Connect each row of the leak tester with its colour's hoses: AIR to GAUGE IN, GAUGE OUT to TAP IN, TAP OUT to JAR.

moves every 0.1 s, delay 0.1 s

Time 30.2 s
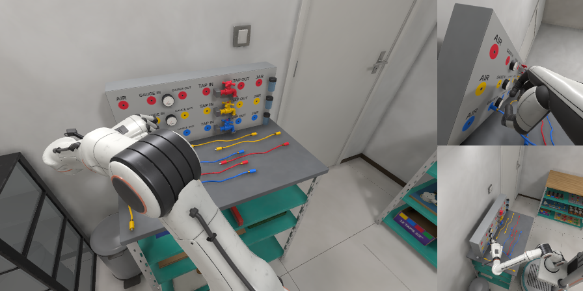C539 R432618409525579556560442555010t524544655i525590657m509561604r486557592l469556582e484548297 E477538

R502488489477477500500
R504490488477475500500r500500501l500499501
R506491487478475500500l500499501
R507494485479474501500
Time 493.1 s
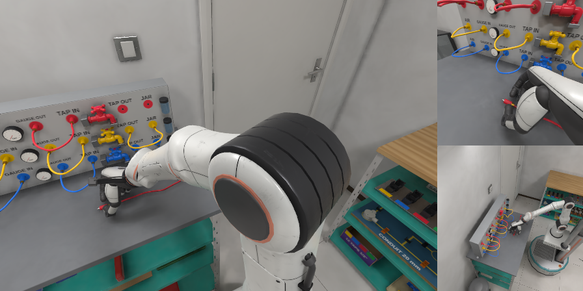C539 R404649352458587473445500583011t524543655i525590657m509562605r486557594l469555585e512536283 E477538

hold
R501501500
hold
hold
R501500500
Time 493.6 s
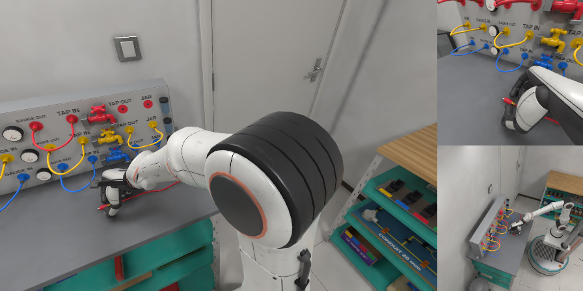C539 R404650352458587473445500583011t524543655i525590657m509562605r486557594l469555585e511537284 E477538

R501502500
R501503500
R501504499
Rt500505500i501495500
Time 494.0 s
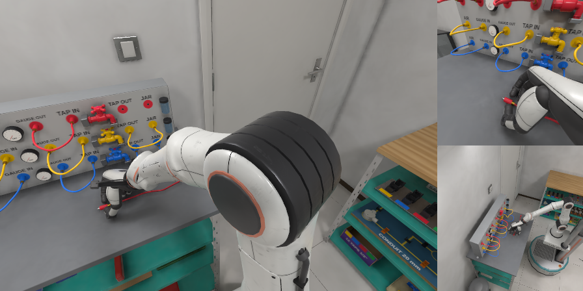C539 R403651352458587473445499583011t525543654i525590657m509562605r486557594l469555585e511537284 E477538

Rt500504500
Ri500495500
Rt499502500i500495500
Rt499502501
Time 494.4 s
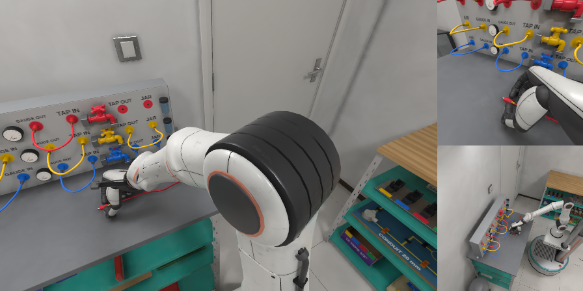C539 R404651352458587473445500583004t526547654i526584656m509562605r486557594l469555585e511537284 E477538

Rt498502501i500496501
Rt498503501i500496501
Rt499504500i500500501
Rt499503498i501497498m500500499r500500499l501500499
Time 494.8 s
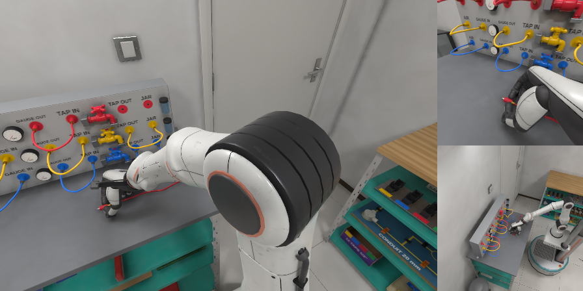C539 R403651352458587473445500584001t526549655i526580657m509562605r486557594l469555585e511537284 E477538

Rt500508496i502492495m500500496r500500496l501501496
R500502500t500511495i502488494m500499495
Rm500500495r500500496l501501496
Rt500512496i502489495m500500495r500500496l501501497
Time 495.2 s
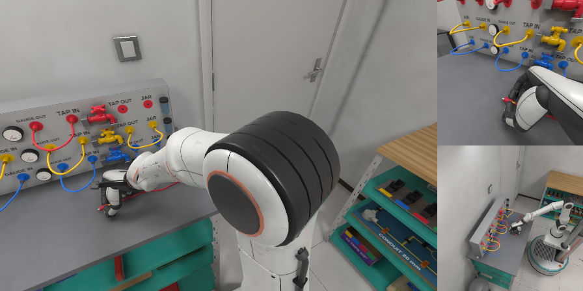C539 R403651352458587473445500583000t526550653i526578655m509561600r486557589l470556580e511537284 E477538

Rm500500496r500500496l501501497
Rm500500496r500501496l500501497
Ri501489494m500500496r500501496l500501497
Rm500500496r500501496l500501497
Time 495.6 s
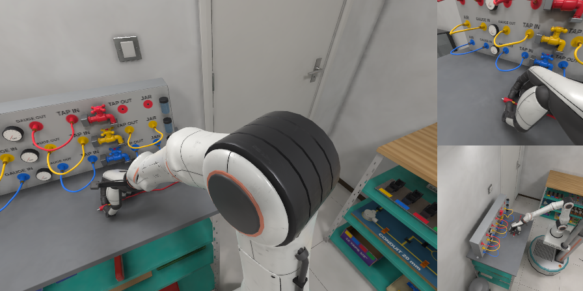C539 R403651352458587473445500584000t526551653i527578656m509562594r486558584l470558576e511537284 E477538

R501496500500501500500m500500496r500501496l500501497
R501487500499501500500
R500476499498502501500t502510496i502490495m500502498r499502498l500501498
R501468500497503501500t502508497i502492496m500502498r499502498
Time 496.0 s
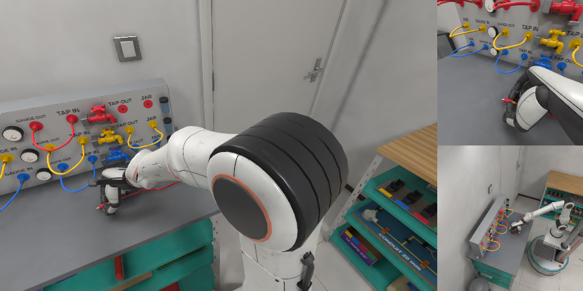C539 R403646352457586472447501585000t524551654i526578656m509562590r486559581l469559573e513536282 E477538

R501462501497505501500t502510496i502491495
R502460501496507500500t502511495i502489494r500502499
R503460500496508500500t502512495
R503460501496509499500t502513495i502488494
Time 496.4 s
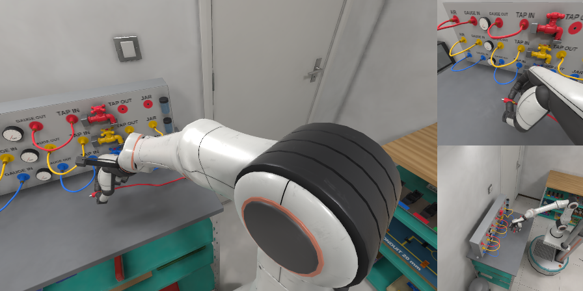C539 R403629352453584472455505589000t525551654i526578656m509564589r486561579l469560572e520535275 E477538

R504459501497510498500
R504456501498511498500
R504453501499512497500
R505451501500514496500
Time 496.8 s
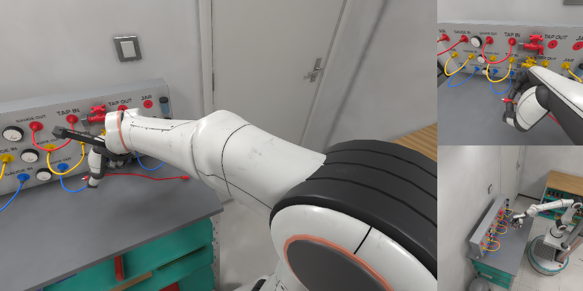C539 R404611353451584477471509595000t524551654i526579656m509564589r486561579l469560572e526535269 E477538

R507448502502517496500
R509447504504519496500
R510448507504521497500
R512450509504523498500
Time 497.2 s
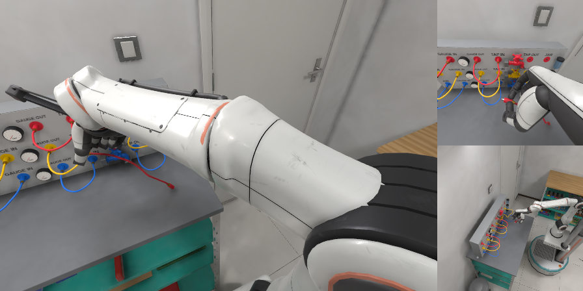C539 R408589356451587495499505600000t524551654i526579656m509564589r486561579l469560572e530535267 E477538

R515459509504524498500
R518469510503524498500
R520481512501524498500t504513494
R523492513500525497500
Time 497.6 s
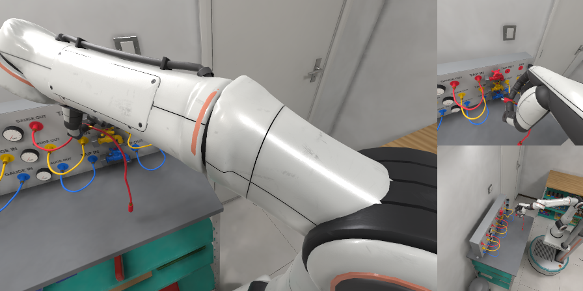C539 R415575362454588516535501594000t525551654i526579656m509564589r486561579l469560572e528535269 E477538

R528500516500525496500
R532505519500524495500
R536507522501525495500
R537509524503525495500
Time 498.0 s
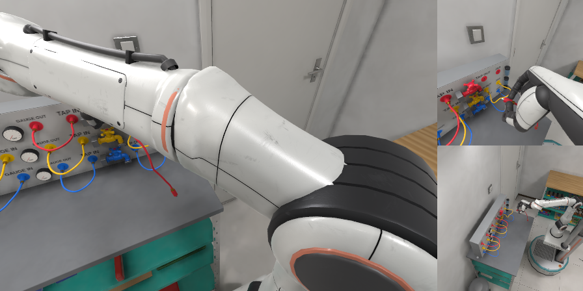C539 R430576371468589532566497575000t525551654i526579656m509564589r486561579l469560572e522535272 E477538

R536510526504524493500
R531511527505523491500
R521515531508520488500
R507520540510516483500
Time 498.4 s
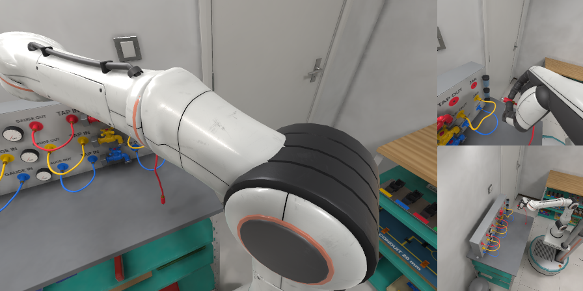C539 R444580384491588547586483548000t526551654i526579656m509564589r486561579l469560572e512536279 E477538

R496523545510510481500
R489525545509504481500
R487522541508500482500
R488518535506498485500
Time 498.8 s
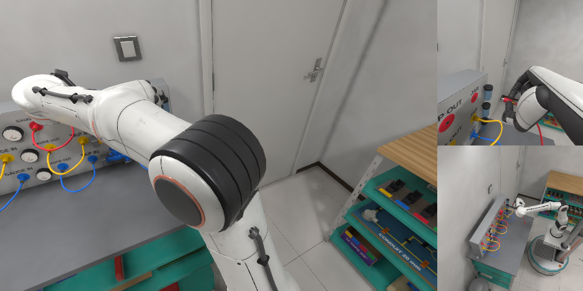C539 R442589403518579559581455537000t526551654i526579656m509564589r486561579l469560572e492543292 E477538

R490514527505497489500
R493510518503497493500
R496507511502498495500
R499503505t503511495i502489494
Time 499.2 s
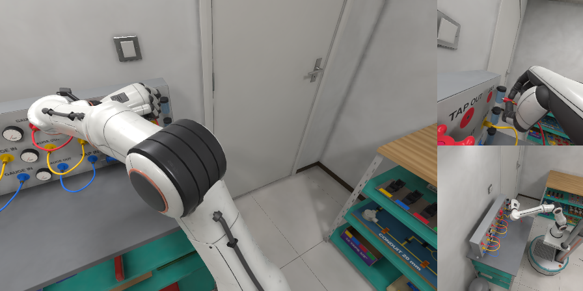C539 R438593413525573563574443537000t526551654i526579656m509564589r486561579l469560572e485548298 E477538

R500502501t502507497i501493497
Rt502505498i500495498
hold
Ri501494497
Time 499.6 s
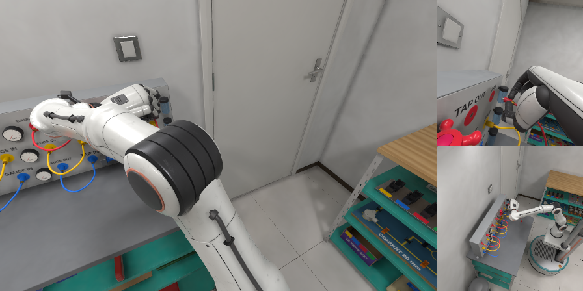C539 R438593413526573563573442537000t527551654i526579657m509564589r486561579l469560572e485548298 E477538

R502499500
hold
hold
hold
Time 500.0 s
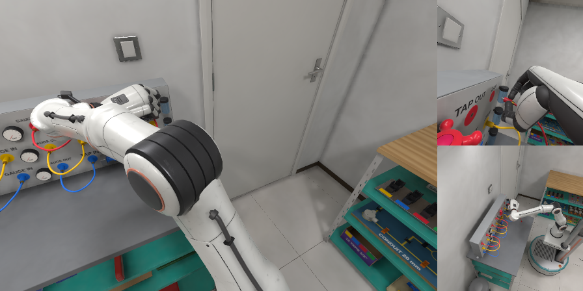C539 R438593413526573563573442537000t527551654i526579657m509564589r486561579l469560572e485548298 E477538

hold
hold
R502498499
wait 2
R502499499
hold
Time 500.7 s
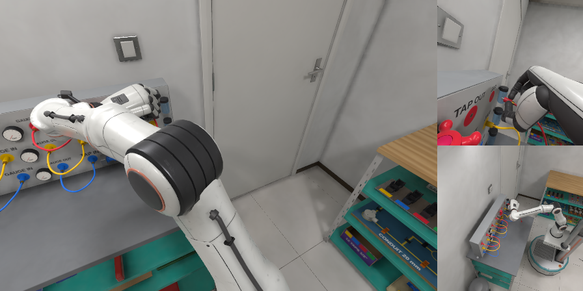C539 R438593413526573563573442537000t527551654i526579657m509564589r486561579l469560572e485548298 E477538

R501499500t500506497i501493496r499500500
R497499506498497499500t501510496i502489494m500500501
R494500513495493498500t501512495i503488493
R495500513495494498500t501514494i503486492
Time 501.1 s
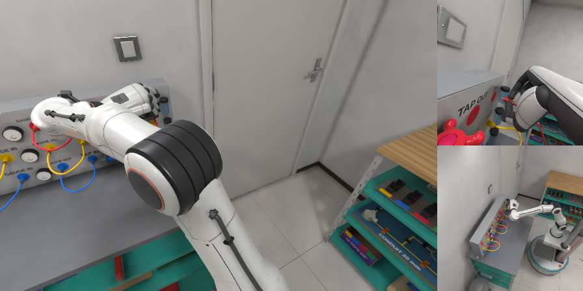C539 R437594416524575562570443542000t527551654i526579657m509564590r485561579l469560572e485548299 E477538

R497499508t501516493i503484491
R498499504m500500499
R500499503t502512495i502488493r500500499
R500498503
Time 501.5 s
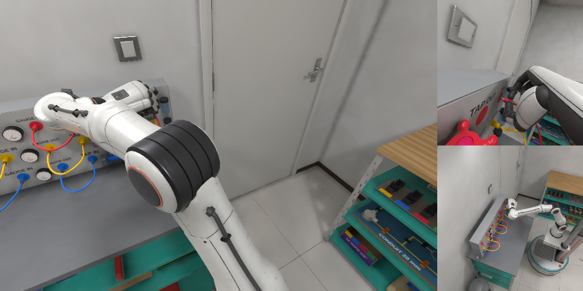C539 R435594419523576561569443545000t526551655i527578657m509564589r485561579l469560572e484549301 E477538

R500498503
R500499502501500501500
R500499502501501501500t503515493i502485491
R499500502502502501500t503518491i502483489
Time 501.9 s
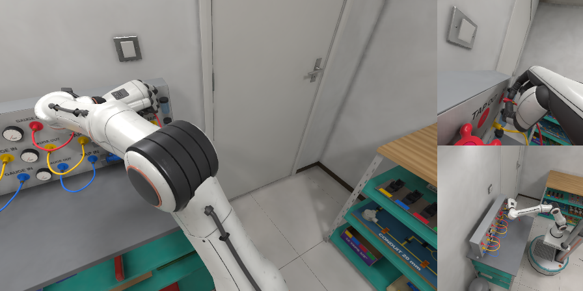C539 R435594420523576561570443544000t525551655i529578657m509564589r486561579l469560572e483550301 E477538

R498501502502502500500t504520489i502480487
R498501501501502500500t505523488i501478485
R500499501501502501500t506525486i504476484
Rt506526485
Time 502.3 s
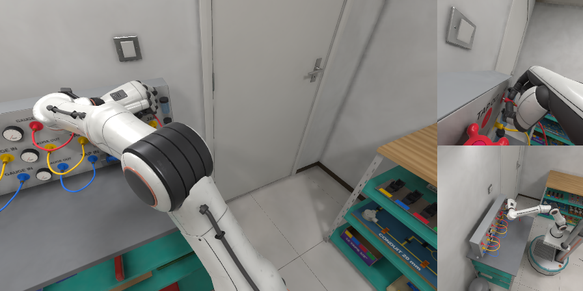C539 R434594420524574562572443540000t525552654i526578657m509564589r486561579l469560572e481552302 E477538

hold
hold
hold
R503500503
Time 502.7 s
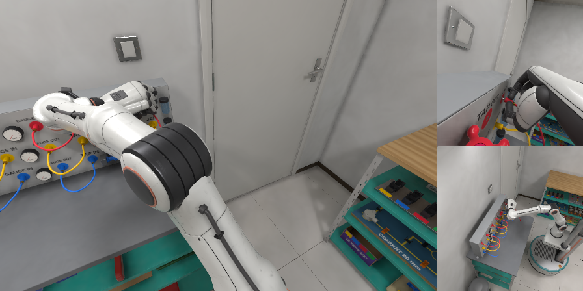C539 R434594420524574562572443540000t525552654i526578657m509564589r486561579l469560572e481552302 E477538

R505501504
hold
R503500503500501500500
R500498501
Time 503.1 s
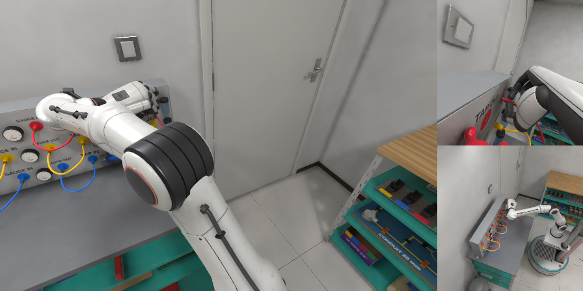C539 R435594421524574563572443540000t525552654i526578657m509564589r486561579l469560572e481552303 E477538

R498497499
hold
hold
R499498501
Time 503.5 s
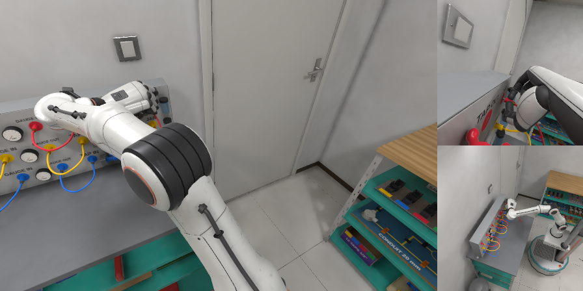C539 R435594420525574562572443539000t525552655i526578657m509564589r486561579l469560572e481552303 E477538

R500498503
hold
hold
hold
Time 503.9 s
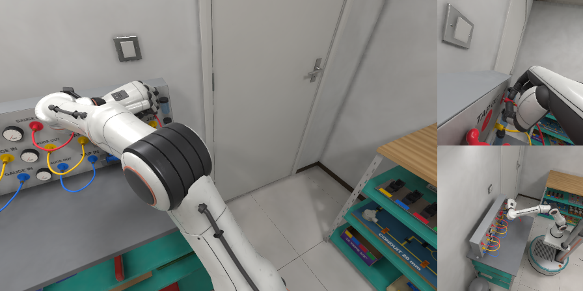C539 R435594421524574562572443539000t525552655i526578657m509564589r486561579l469560572e481552303 E477538

R499498502
R497497502501501500500
R495496503502502500500
R495496505502502501500
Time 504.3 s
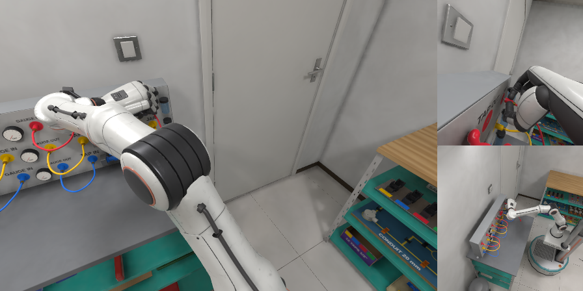C539 R434594421525574563573443537000t523552654i526578657m509564589r486561579l469560572e479553304 E477538

R494497507502502501500t505526485i506475483
R494498508502502500500
R496500506501502500500
R498500505499499499500
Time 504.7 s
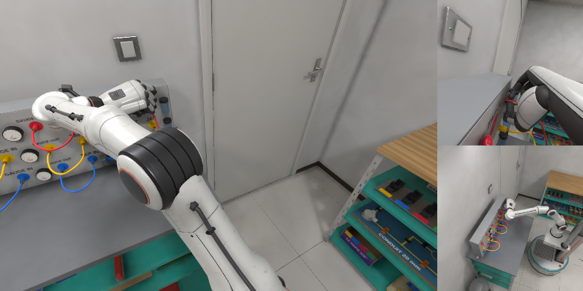C539 R433594423527573563575443533000t523552654i526579658m509564589r486561579l469560572e477556306 E477538

R499498504497495498500
R499498504498495498500
hold
hold
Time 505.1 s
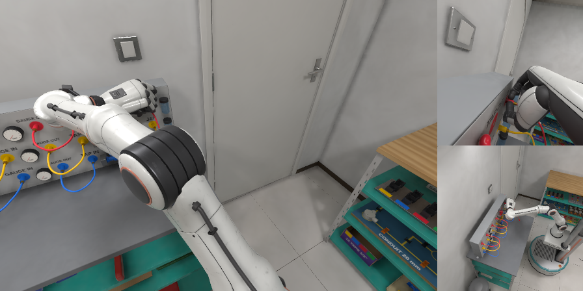C539 R433593423525574563573443538000t523552655i526579658m509564589r486561579l469560572e478554305 E477538

R500499501497496499500t504521488i505479486
R502499498496494498500t502508496i502491495
R502500498497495498500t499500500i500501500
R502500498t499499500
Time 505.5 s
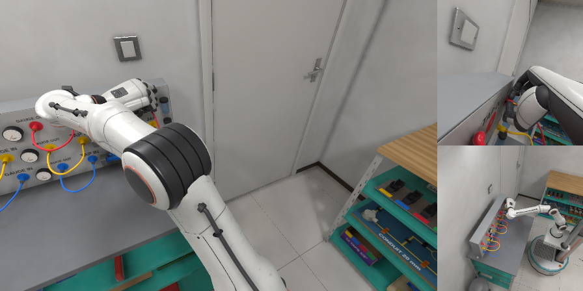C539 R433593423523575562569443544000t524552655i526579657m509564589r486561579l469560572e481552303 E477538

Rt499498500i500502500
R502500499t499497500i499502500
Rt499495500i499504500
Rt500497500
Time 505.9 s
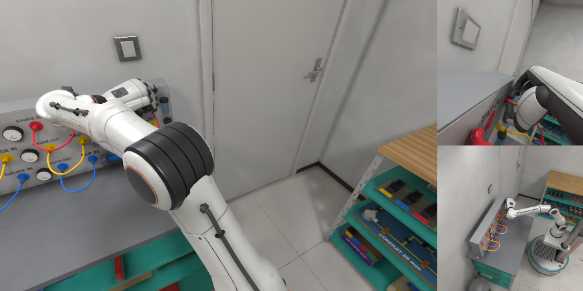C539 R433594422523576561569443545004t523548655i525583657m509564589r486561579l469560572e482552303 E477538

Rt500499500
R501498498t501502500i500502500m500499507r500499502l500499502
R500494494i500501499m500497510r500497509l501497507
R499488489i500500499m500498511r501498507l500498505
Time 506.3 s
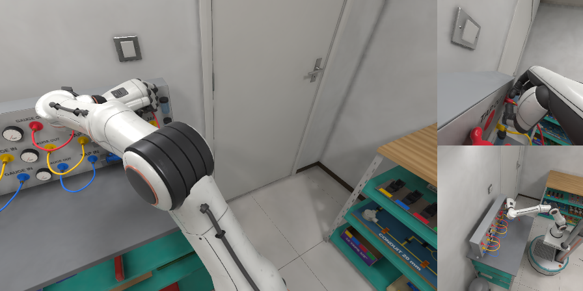C539 R433593421523576561569443545004t524548655i525586657m509562595r486559582l469558575e482551302 E477538

R499478481m499500508r500499504l501498507
R498470475499500500500t501497500i500502500m499502505r500497505l501499506
R498467474497496498500t500495500i499504500m500500503
R500468477494491495500m500500503r500499504
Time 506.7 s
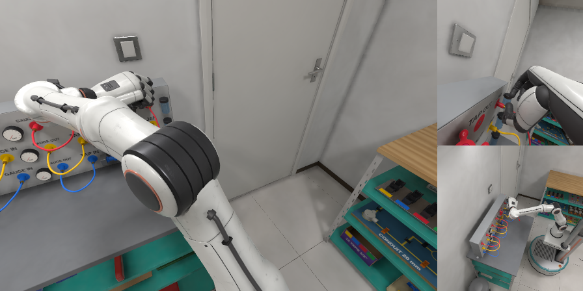C539 R432582412522576561567443547007t524546655i525588657m509562603r486556590l469556583e485547297 E477538

R503476482490484491500r500501502l501500501
R505487489487479488500i500501500r500501502
R507495493486476487500r500501502
R508499494486474487500
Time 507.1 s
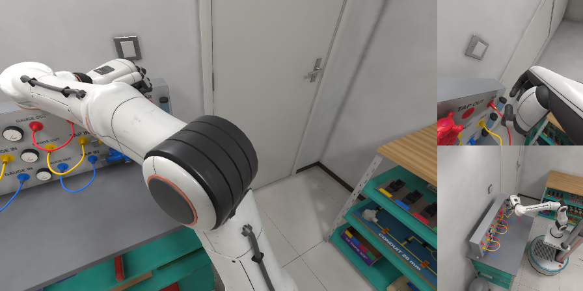C539 R432576406520583553540444573011t524543655i525590657m509562605r486557593l470556584e498540288 E477538

R509501493487473487500
R510502492488473488500
R511504490488473488500
R512506489489473488500
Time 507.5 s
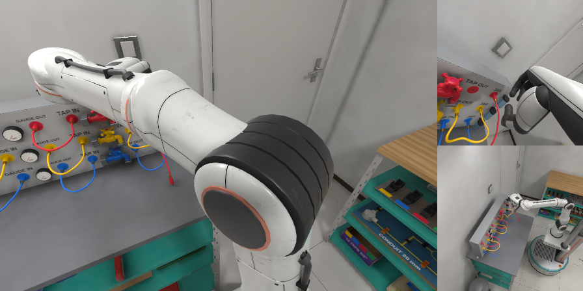C539 R436577402518588544496456590011t524544655i525590657m509562605r486557594l470556584e512536280 E477538

R512509489490473489500
R512512488491472489500
R512515488492472489500
R512517487493472489500
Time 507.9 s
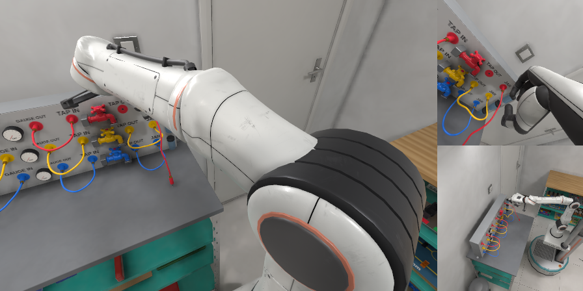C539 R440583397518590539453473584011t524544655i525590657m509562605r486557594l470556584e522535272 E477538

R511517488495474490500
R510518488496476492500
R510519488497478493500
R510519488497478493500
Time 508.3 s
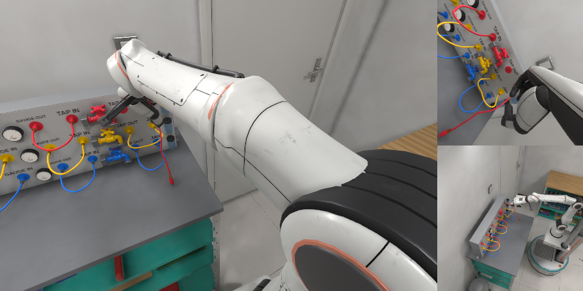C539 R444590392516590541423486562011t524544655i525590657m509562605r486557594l470556584e527535266 E477538

R509520488498479493500
R508520488498480494500
R509522488498480494500
R510523488498479494500
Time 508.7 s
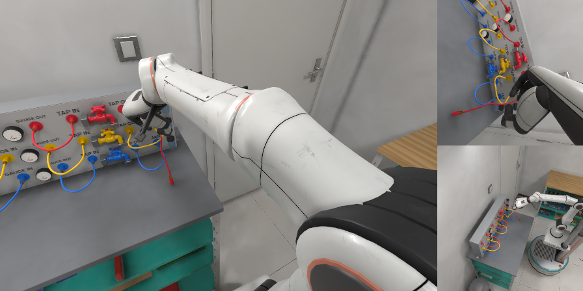C539 R448599387513589544407495535011t524544655i525590657m509562605r486557594l470556584e528535263 E477538

R510524488499479495500
R511524489499479496500
R512526489499479497500
R512528489500478497500
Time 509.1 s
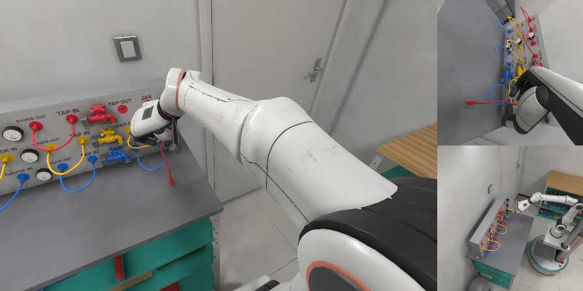C539 R452609382504588548400502504011t524544655i525590657m509562605r486557594l470556584e527536262 E477538

R513530489501477497500
R514531490501477497500
R513531490501478498500
R513531491501479498500
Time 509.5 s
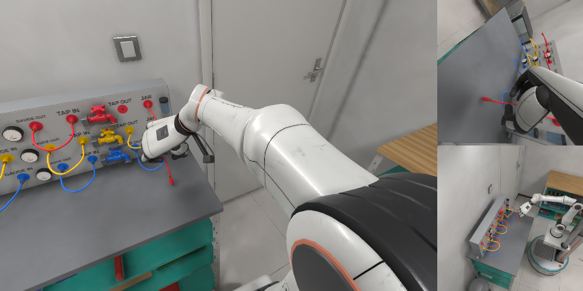C539 R456622378490586550405506470011t524544655i525590657m509562605r486557594l470556584e525535265 E477538

R511528493501481499500
R508524495501485500500
R504518499500490500500
R501513502499494499500
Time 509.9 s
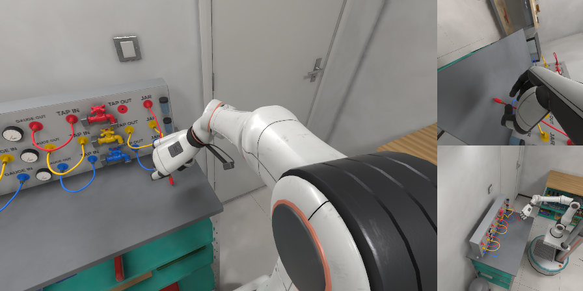C539 R459632375478584549414508449011t524544655i525590657m509562605r486557594l470556584e523535271 E477538

R500507502499497499500
hold
R501500500
hold
hold
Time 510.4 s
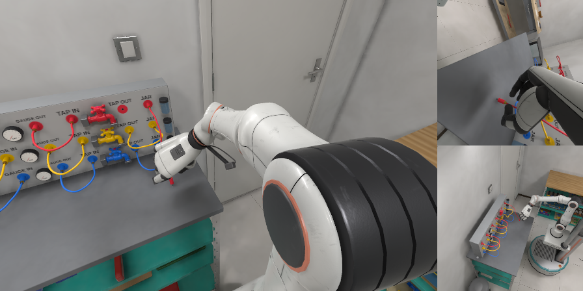C539 R459634376478585548416508447011t524544655i525590657m509562605r486557594l470556584e522535274 E477538

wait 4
R500500500
hold
hold
hold
R495508500501504502500
R491517501501508504500
R489520501501510505500
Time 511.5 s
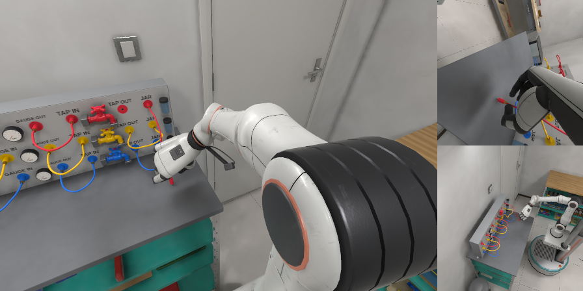C539 R457636376479584549413507450011t524544655i525590657m509562605r486557594l470556584e522535274 E477538

R490519502502509505500
R492515504502506504500
R495510506501502502500
R497506506
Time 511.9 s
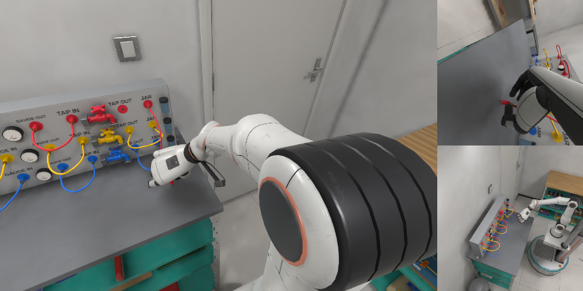C539 R453644378480583552408503461011t524544655i525590657m509562605r486557594l470556584e521535277 E477538

R498503506
R499501504
R499500502
R500500501
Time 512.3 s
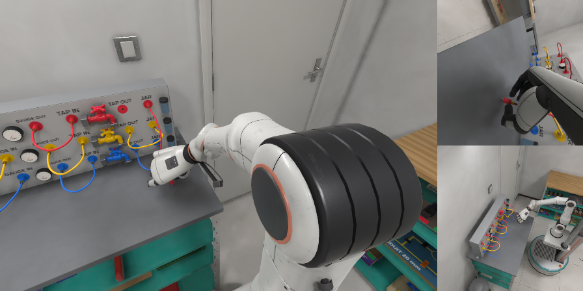C539 R452645380479583552408502460011t524544655i525590657m509562605r486557594l470556584e520535279 E477538

hold
hold
Rt500503500i500497500
Rt500505500i500494500
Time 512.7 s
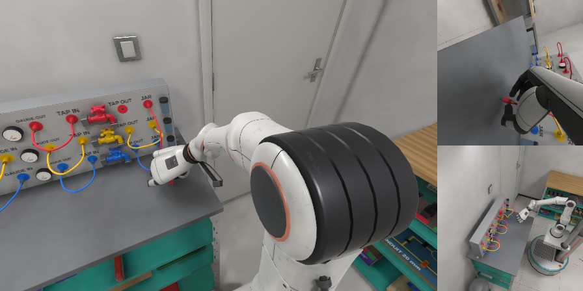C539 R452645381479583553408502460010t524544655i525589657m509562605r486557594l470556584e520535279 E477538

hold
Rt501503500i501494500
Rt501502500i501494500
Rt500502500i501494500
